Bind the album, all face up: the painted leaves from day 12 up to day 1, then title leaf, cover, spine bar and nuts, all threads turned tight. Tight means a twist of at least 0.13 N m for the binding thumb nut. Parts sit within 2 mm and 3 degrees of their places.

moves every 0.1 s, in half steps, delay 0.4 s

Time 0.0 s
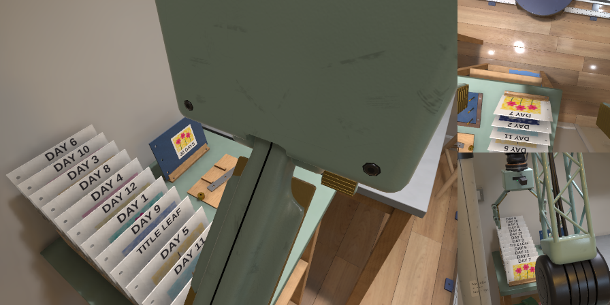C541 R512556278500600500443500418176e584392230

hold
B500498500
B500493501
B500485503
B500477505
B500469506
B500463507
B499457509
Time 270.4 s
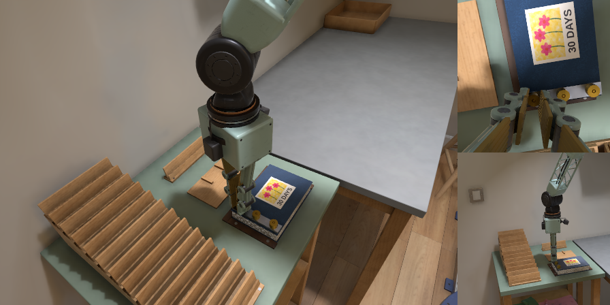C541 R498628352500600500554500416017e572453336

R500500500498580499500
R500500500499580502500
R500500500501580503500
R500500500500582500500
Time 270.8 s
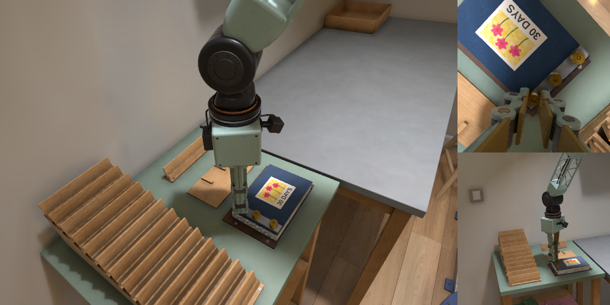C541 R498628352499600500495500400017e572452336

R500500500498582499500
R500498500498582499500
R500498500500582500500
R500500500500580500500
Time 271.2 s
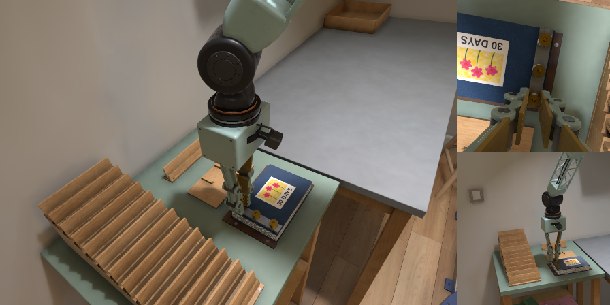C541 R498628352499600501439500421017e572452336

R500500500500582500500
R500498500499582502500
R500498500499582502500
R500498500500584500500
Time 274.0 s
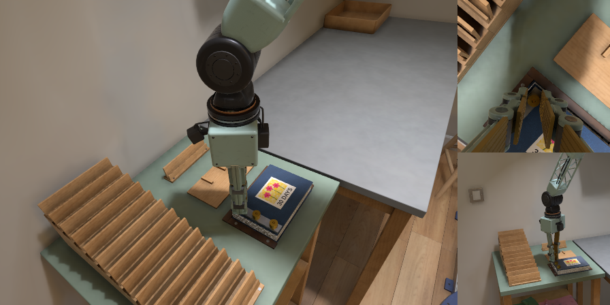C541 R498627352500600500505500600027e572452336

R504458498
R509428494
R514410490500500500533
R522398486
R526396484
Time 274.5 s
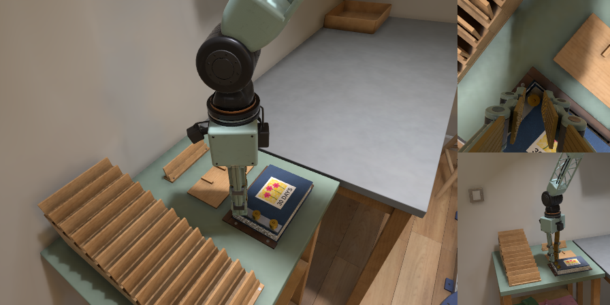C541 R498626352500600500505500600027e573452335

R520418485
R514446490
R506478495
hold
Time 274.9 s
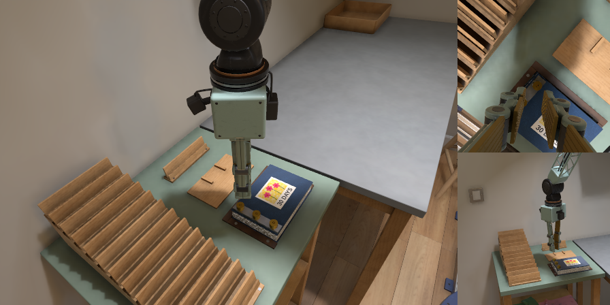C541 R501608350499600501505500600027e583439332

R500502500
hold
hold
hold
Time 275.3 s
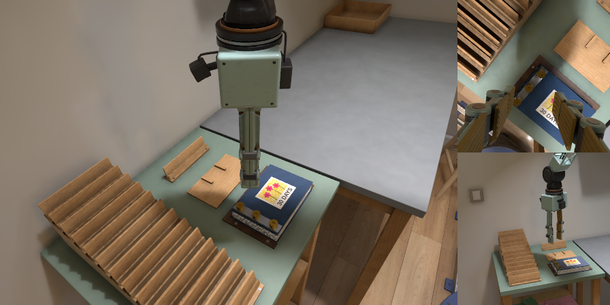C541 R504595348499600501505499600060e590430330

hold
hold
hold
hold
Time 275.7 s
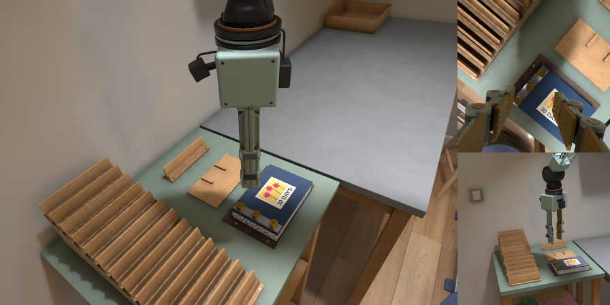C541 R504595348500600500505500600060e590431330

hold
hold
hold
hold
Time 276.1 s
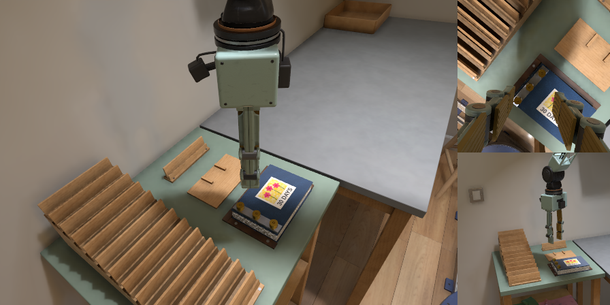C541 R504595348500600500505500600060e590431330

hold
hold
hold
hold
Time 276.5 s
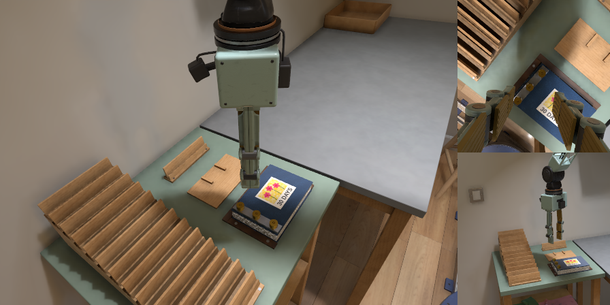C541 R504595348500600500505500600060e590431330

done
